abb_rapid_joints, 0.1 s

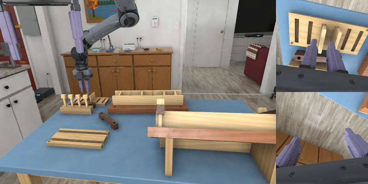R joints 124 -7 -122 116 -44 16 -149, 317 46 1227, 0 0 -100, 0 100 0, 94. L joints -39 36 -103 87 65 -38 17, -294 190 919, 0 0 -100, 59 81 0, 24. Torso joints 766. Base. Camera 680 42 1263, -83 41 -37, 46 89 -5
T_ROB_R: MoveAbsJ [123.5,-7.3,-121.9,116.5,-44.1,15.5,-149.5], vmax, fine, tool0;
T_ROB_R: g_MoveTo 94.0;
T_ROB_L: MoveAbsJ [-38.8,36.2,-103.2,86.8,64.6,-37.6,16.9], vmax, fine, tool0;
T_ROB_L: g_MoveTo 23.9;
Set_torso [765.6];
Set_base [0.0,0.0,0.0];

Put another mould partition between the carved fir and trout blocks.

T_ROB_L: MoveAbsJ [-38.5,35.7,-102.6,85.5,63.1,-37.5,18.1], vmax, fine, tool0;
Set_base [-0.1,0.0,0.0];
